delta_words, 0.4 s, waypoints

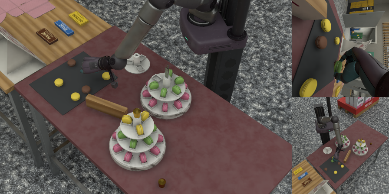R -264 1363 1365, -21 69 70, -96 -3 -26, 22, tips 15 21 124, 15 72 125, 7 43 70, -10 40 61, -21 40 55. Base. Camera 1439, 0 75 66, 100 -1 0

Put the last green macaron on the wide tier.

R right 54 up 44 near 14 tipnear 17 cw 9 tipleft 4 close 15t501512497i501488498m500500495r500501495l500501497 B500500500
